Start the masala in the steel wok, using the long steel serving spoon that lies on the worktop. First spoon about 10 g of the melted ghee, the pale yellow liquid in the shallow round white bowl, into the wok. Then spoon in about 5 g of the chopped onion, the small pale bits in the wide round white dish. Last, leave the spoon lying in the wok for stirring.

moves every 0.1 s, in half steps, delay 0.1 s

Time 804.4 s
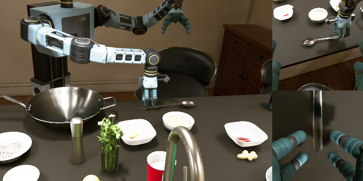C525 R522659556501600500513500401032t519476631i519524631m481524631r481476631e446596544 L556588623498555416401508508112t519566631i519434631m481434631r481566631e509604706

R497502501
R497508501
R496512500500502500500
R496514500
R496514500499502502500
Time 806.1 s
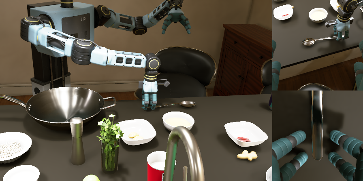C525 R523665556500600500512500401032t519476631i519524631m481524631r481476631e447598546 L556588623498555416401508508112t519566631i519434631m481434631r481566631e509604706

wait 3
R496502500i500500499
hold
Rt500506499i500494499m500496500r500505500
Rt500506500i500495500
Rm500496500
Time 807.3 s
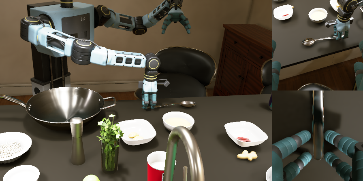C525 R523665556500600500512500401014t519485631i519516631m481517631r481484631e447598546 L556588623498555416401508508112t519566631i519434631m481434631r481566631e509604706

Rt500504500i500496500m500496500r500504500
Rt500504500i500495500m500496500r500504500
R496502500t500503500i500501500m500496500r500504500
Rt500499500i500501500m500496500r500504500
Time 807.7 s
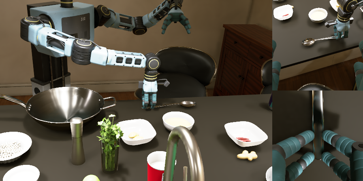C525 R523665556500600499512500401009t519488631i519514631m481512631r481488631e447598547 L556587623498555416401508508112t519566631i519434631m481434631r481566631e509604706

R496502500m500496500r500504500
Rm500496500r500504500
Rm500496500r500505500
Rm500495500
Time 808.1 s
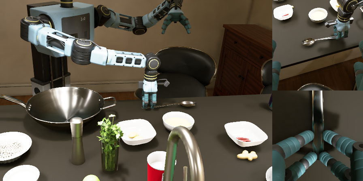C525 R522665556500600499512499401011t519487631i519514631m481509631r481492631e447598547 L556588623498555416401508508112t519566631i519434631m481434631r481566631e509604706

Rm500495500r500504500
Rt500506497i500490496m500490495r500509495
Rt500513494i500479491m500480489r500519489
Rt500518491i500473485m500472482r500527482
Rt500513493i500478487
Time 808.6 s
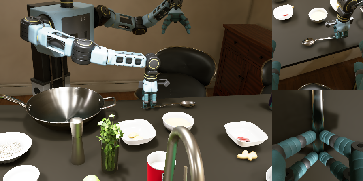C525 R522665556500600499512499401000t519492629i519509629m481509631r481493631e447598547 L556588623498555416401508508112t519566631i519434631m481434631r481566631e509604706

R496500500
hold
R496502500
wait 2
R496498500
hold
R496496500
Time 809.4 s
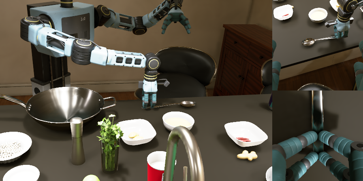C525 R522665556500600499512499401000t519492628i519509629m481508631r481493631e447598546 L556588623498555416401508508112t519566631i519434631m481434631r481566631e509604706

R496490500
R496482500502502501500
R496472500
R497462498503504499500
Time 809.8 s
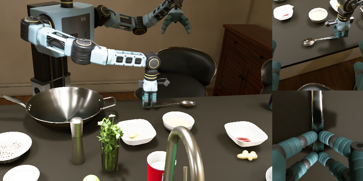C525 R522663556499600500512500401000t519492628i519509629m481507631r481493631e447597546 L556588623498555416401508508112t519566631i519434631m481434631r481566631e509604706

R495454497503506499500
R494448494503512499500
R493442491503516502500
R494440487505524503500
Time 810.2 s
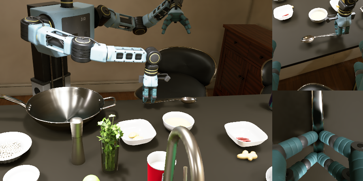C525 R522655556499600501507501400000t518493628i519509629m481504629r481494630e446594544 L556588623498555416401508508112t519566631i519434631m481434631r481566631e509604706

R490442485509530505500
R491446480511538504500
R490452478513542505500
R488458474513550505500
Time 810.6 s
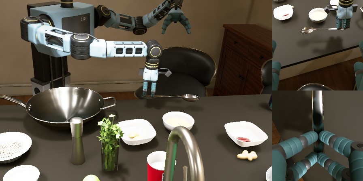C525 R521646553497600507488507401000t519493628i519510629m481504629r481494630e446591542 L556588623498555416401508508112t519566631i519434631m481434631r481566631e509604706

R488464474514554508500
R486470473514558508500
R486474473515556509500
R488478474514552508500
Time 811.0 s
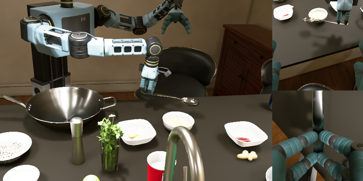C525 R520641549496599516458513410000t519493628i519510630m481504629r481494630e445589540 L556588623498555416401508508112t519566631i519434631m481434631r481566631e509604706

R488480477513546505500
R489484479511540504500
R489488484507532504500
R490490489505524503500
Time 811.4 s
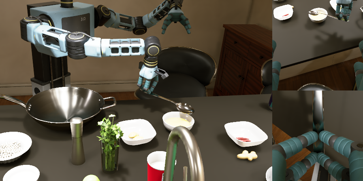C525 R519639546497597524437517424000t519493628i519510630m481504629r481494630e443589537 L556588623498555416401508508112t519566631i519434631m481434631r481566631e509604706

R492494493503516502500
R495496497502510501500
hold
R497498498
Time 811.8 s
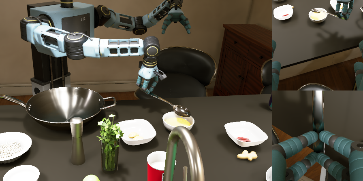C525 R518638545498597525432517429000t519493628i519510630m481504629r481494630e442589536 L556588623498555416401508508112t519566631i519434631m481434631r481566631e509604706

hold
hold
hold
R494498499505500496500
R493498496510500495500
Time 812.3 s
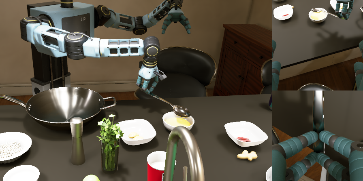C525 R518638545498597525431517429000t519493628i519510630m481504629r481494630e442589536 L556588623498555416401508508112t519566631i519434631m481434631r481566631e509604706

R493500491520502491500
R492502486528502489500
R493504484533502487500
R491504483534502486500
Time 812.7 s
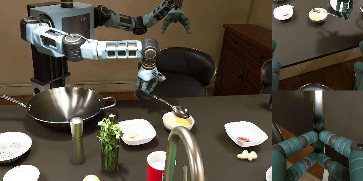C525 R518638544502593536432528432000t519493628i519510630m481504629r481494630e440591532 L556588623498555416401508508112t519566631i519434631m481434631r481566631e509604706

R492504486531502488500
R491502488522502490500
hold
hold
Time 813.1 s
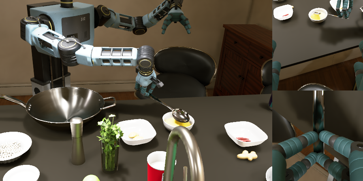C525 R517639542508587549433541438000t519493628i519510630m481504629r481494630e437594530 L556588623498555416401508508112t519566631i519434631m481434631r481566631e509604706

R496498500
hold
hold
R496496502497500501500
R497494505492500502500
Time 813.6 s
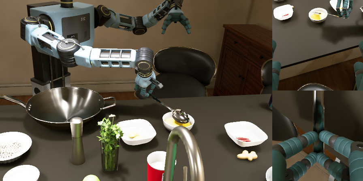C525 R517639542509586551434543439000t519493628i519510630m481504629r481494630e437594530 L556588623498555416401508508112t519566631i519434631m481434631r481566631e509604706

R498490508484500504500
R498488511475498506500
R500486516467494508500
R500488519463490508500
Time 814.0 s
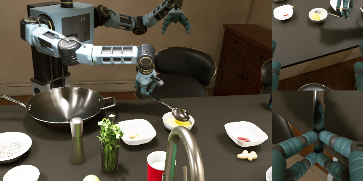C525 R518638543505591542433534434000t519493628i519510630m481504629r481494630e438592531 L556588623498555416401508508112t519566631i519434631m481434631r481566631e509604706

R501492522462482505500
R499498521464474502500
R498506522467464497500
R498516522471456494500
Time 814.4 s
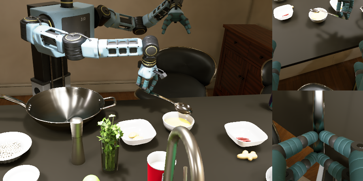C525 R518637546499597523441518421000t519493628i519510630m481504629r481494630e442589535 L556588623498555416401508508112t519566631i519434631m481434631r481566631e509604706

R498530522475452492500
R499542521477450491500
R498556520479452492500
R497568517482454491500
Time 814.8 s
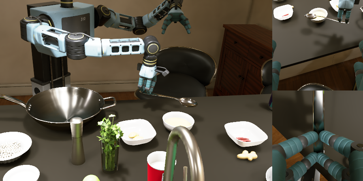C525 R519644549498600509465507407000t519493628i519510630m481504629r481494630e443590537 L556588623498555416401508508112t519566631i519434631m481434631r481566631e509604706

R496576514484462492500
R497578510488470493500
R496572507491480495500
R497562505
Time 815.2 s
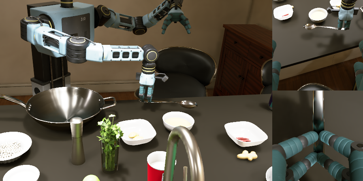C525 R519656551500600501483501401000t519493628i519510630m481504629r481494630e443595538 L556588623498555416401508508112t519566631i519434631m481434631r481566631e509604706

R496548502
R497534501
R497522501
R497512501t500512495m500478486r500525484
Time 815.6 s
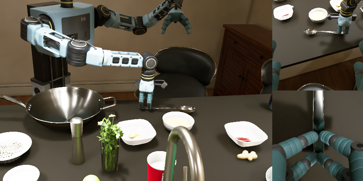C525 R519663551500600500485500401000t519493628i519510630m481504629r481494630e443598539 L556588623498555416401508508112t519566631i519434631m481434631r481566631e509604706

Rt500505498i500485492m500487492r500516490
R497502498t500493502i500501499m500505500r500497498
Rt500484503i500513502m500518502r500484501
Rt500482503i500516502m500519502r500483501
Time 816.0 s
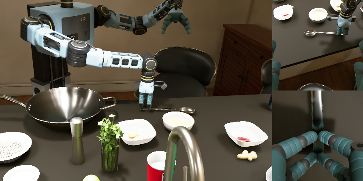C525 R519664551501600500485500401009t518487630i519511629m481509630r481490630e443598539 L556588623498555416401508508112t519566631i519434631m481434631r481566631e509604706

R496498500t500489502
Rt500496500i500506500
Ri500502500
hold
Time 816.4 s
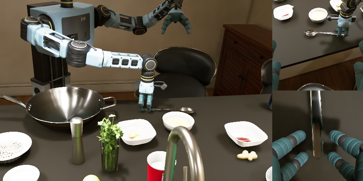C525 R519664551501600500485500401032t518476631i519524631m481523631r481477631e443598539 L556588623498555416401508508112t519566631i519434631m481434631r481566631e509604706

hold
hold
hold
hold
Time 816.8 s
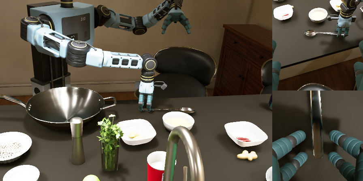C525 R519664551501600500485500401032t518476631i519524631m481524631r481476631e443598539 L556588623498555416401508508112t519566631i519434631m481434631r481566631e509604706

hold
hold
hold
hold
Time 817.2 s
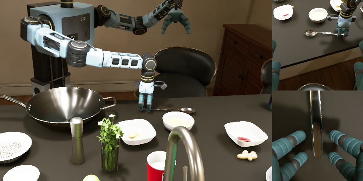C525 R519664551501600500485500401032t518476631i519524631m481524631r481476631e443598539 L556588623498555416401508508112t519566631i519434631m481434631r481566631e509604706

hold
R497500501500498500500
R500502500500496500500
R500502500500494500500
R500502500
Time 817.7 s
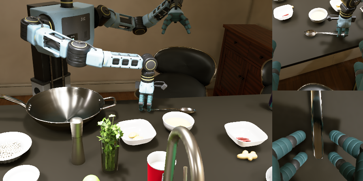C525 R519664551501600500487500401032t518476631i519524631m481524631r481476631e443598540 L556588623498555416401508508112t519566631i519434631m481434631r481566631e509604706

R500502500500496500500
hold
Rt500505500i500495500m500495500r500505500
hold
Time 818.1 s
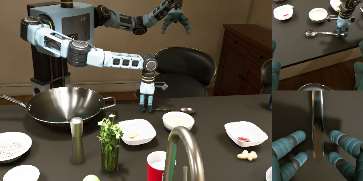C525 R520665551500600500488500401030t518477631i519523631m481523631r481477631e444598541 L556588623498555416401508508112t519566631i519434631m481434631r481566631e509604706

Rt500505500m500495500
Rt500505500i500495500m500495500r500505500
Rt500505500m500495500r500505500
Rt500505500i500496500m500495500
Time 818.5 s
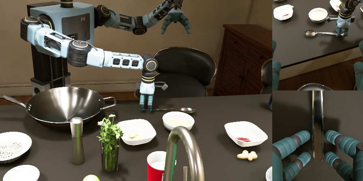C525 R520665551500600500488500401017t518484631i519517631m481517631r481483631e444598541 L556588623498555416401508508112t519566631i519434631m481434631r481566631e509604706

Rt500505500i500495500m500495500r500505500
Rt500505500m500495500r500505500
Rt500505500i500495500m500495500r500505500
Rt500499500i500501500m500495500r500505500
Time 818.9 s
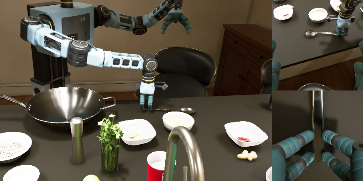C525 R520665551500600500488500401010t518488631i519514631m481513631r481488631e444598541 L556588623498555416401508508112t519566631i519434631m481434631r481566631e509604706

R496500500t500499500m500495500r500505500
R496502500m500495500r500505500
Rm500497500r500505500
Rt500506497i500492497m500493496r500506497
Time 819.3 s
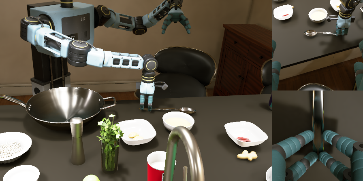C525 R520664551501600500488500401011t518488631i519515631m481509632r481493631e444598541 L556587623498555416401508508112t519566631i519434631m481434631r481566631e509604706

Rt500508497i500488496m500489495r500509495
Rt500508497i500488496m500488494r500510494
Ri500491497m500487494r500512494
Rt500505498i500491496m500485493r500513493
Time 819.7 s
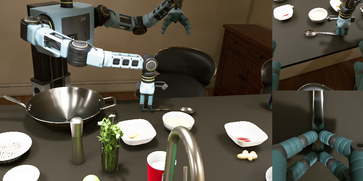C525 R520664551501600500488500401000t518493629i519509629m481509631r481492631e444598540 L556587623498555416401508508112t519566631i519434631m481434631r481566631e509604706

Rt500506497i500489495m500484492r500514492
Rt500507497i500488495m500483492r500515492
Rt500508497i500487494m500482491r500517491
Rt500508496i500486493m500481490r500518490
Rt500509496i500484493m500479489r500519490
hold
R496498500500500500500
hold
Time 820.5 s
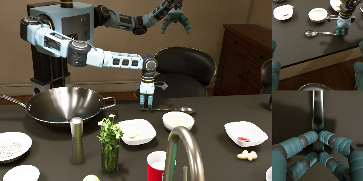C525 R520664551501600500488500401000t518493629i519509629m481509631r481492631e444598540 L556587623498555416401508508112t519566631i519434631m481434631r481566631e509604706

hold
R496494500
R496490500
R496484500
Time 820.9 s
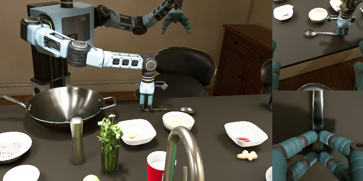C525 R520664551501600500488500401000t518492629i519509630m481509631r481492631e443598540 L556588623498555416401508508112t519566631i519434631m481434631r481566631e509604706

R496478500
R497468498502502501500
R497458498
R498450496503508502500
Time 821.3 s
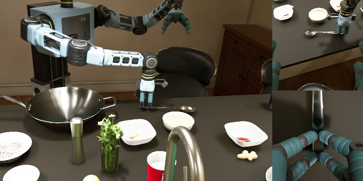C525 R520660551501600500488500401000t519492629i519509630m481508631r481492631e443596539 L556588623498555416401508508112t519566631i519434631m481434631r481566631e509604706

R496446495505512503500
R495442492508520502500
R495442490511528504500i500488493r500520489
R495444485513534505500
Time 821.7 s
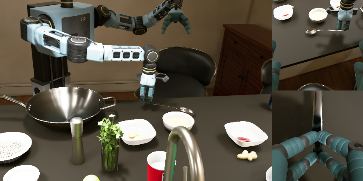C525 R519651550499600504479504402000t518494629i519506629m481506630r481495630e443593538 L556588623498555416401508508112t519566631i519434631m481434631r481566631e509604706

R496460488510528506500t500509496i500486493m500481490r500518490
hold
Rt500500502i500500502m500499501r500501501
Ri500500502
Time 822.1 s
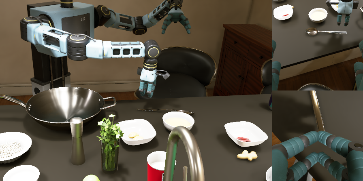C525 R519646549497600509467507406000t518494629i519506630m481506631r481494630e444591538 L556588623498555416401508508112t519566631i519434631m481434631r481566631e509604706

Rr500501501
R496500500t500490501i500509501m500510500r500490500
R493506500498496499500t500482500i500517500m500518499r500482499
R492516502497492498500m500516499r500484499
R489530503493484496500
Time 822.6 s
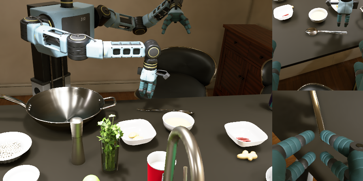C525 R519647549497600508468507406021t518481631i519518632m481518632r481482631e444591538 L556588623498555416401508508112t519566631i519434631m481434631r481566631e509604706

R487540506491480495500
R485548505489476496500
R485552505490478497500
R488548504493482496500
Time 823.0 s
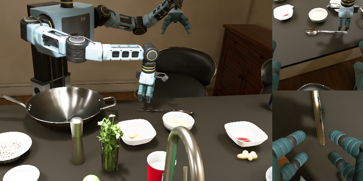C525 R518652550499600504476503403032t518476631i519524631m481524631r481476631e442593537 L556588623498555416401508508112t519566631i519434631m481434631r481566631e509604706

R489544503495488497500
R493538500
R496532500
R496524500
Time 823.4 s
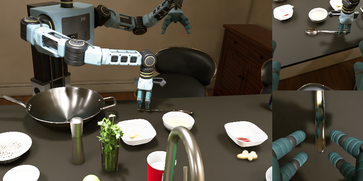C525 R517660550500600500485500401033t519475631i519524631m481524631r481476631e442597536 L556588623498555416401508508112t519566631i519434631m481434631r481566631e509604706

R496518500
hold
hold
hold
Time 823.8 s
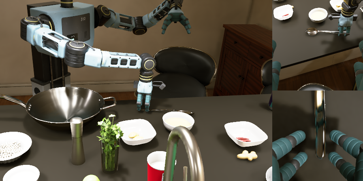C525 R517663550500600500485500401033t518475631i519524631m481524631r481476631e442598537 L556588623498555416401508508112t519566631i519434631m481434631r481566631e509604706

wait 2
R495502497
R493506496500498500500
R491506495
R491502495500496500500
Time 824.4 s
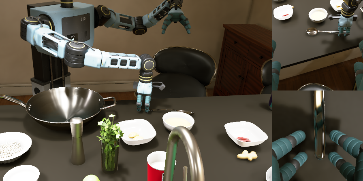C525 R516664550500600500485500401033t518475631i519524631m481524631r481476631e441598536 L556588623498555416401508508112t519566631i519434631m481434631r481566631e509604706

hold
Rt500505500i500494500m500495500r500505500
hold
R496500500
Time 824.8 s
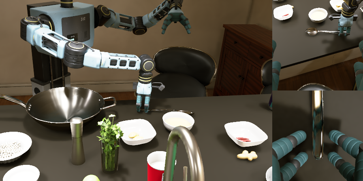C525 R516664549500600500487500401028t518478631i519522631m481522631r481478631e441598536 L556588623498555416401508508112t519566631i519434631m481434631r481566631e509604706

Rt500504500i500494500m500495500r500504500
Rt500504500i500494500m500495500r500504500
Rt500504500i500494500r500504500
Rt500504500i500494500m500495500r500504500
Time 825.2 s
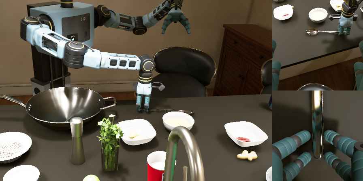C525 R516665549500600500487500401015t518484631i519515631m481516631r481483631e441599536 L556588623498555416401508508112t519566631i519434631m481434631r481566631e509604706

Rt500504500i500494500m500495500r500504500
Rt500504500i500494500r500504500
Rt500505500i500499499m500495500r500504500
Rt500505500i500500499m500495500r500504500
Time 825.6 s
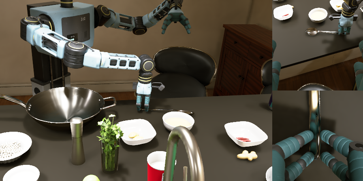C525 R516664549500600500487500401007t518488631i519511632m481511631r481487631e441598536 L556587623498555416401508508112t519566631i519434631m481434631r481566631e509604706

Rt500505500m500495500r500499500
R497502498t500506500m500501500
Ri500498500m500499500r500501500
Rt500506497i500489496m500490496r500511496
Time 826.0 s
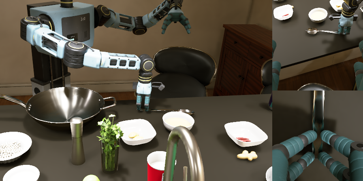C525 R516664550500600500487500401003t518492632i519512631m481509631r481487631e441598536 L556587623498555416401508508112t519566631i519434631m481434631r481566631e509604706

Rt500507496i500487495m500488495r500514495
R497502498i500490496m500490496r500510497
Ri500490496m500491496r500509497
Rt500508496i500489495m500490495r500510496
Rt500509496i500487495m500489495r500511495
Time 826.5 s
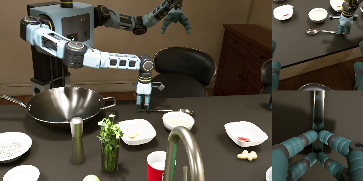C525 R516664549500600500487500401000t518493631i519509630m481505630r481493630e441598536 L556588623498555416401508508112t519566631i519434631m481434631r481566631e509604706

Ri500486494m500488494r500512494
Rt500510495i500485493m500487493r500513494
Rt500511495i500483492m500485493r500514493
Rt500512494i500482491m500484491r500516492
R497498501t500513494m500484491
Rt500509496i500486493m500489494r500512494
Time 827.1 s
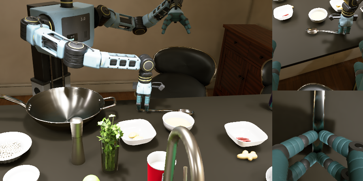C525 R516664549500600500487500401000t518493631i519509631m481504630r481493630e441598536 L556588623498555416401508508112t519566631i519434631m481434631r481566631e509604706

R497496498t500497499i500499498m500503499r500499499
Rt500486500i500512500m500517501r500486501
Rt500483500i500516500m500519501r500483501
R498496499499500497500i500515501
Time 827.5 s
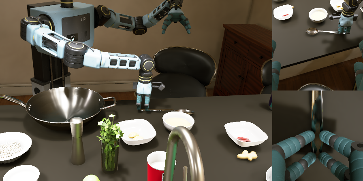C525 R516664549500600500487500401019t518481631i519517630m481516631r481483631e441598536 L556588623498555416401508508112t519566631i519434631m481434631r481566631e509604706

R503494499500500496500i500508500
R511490497500502488500t500499500i500503500
R521486496498502480500
R536484494497502470500
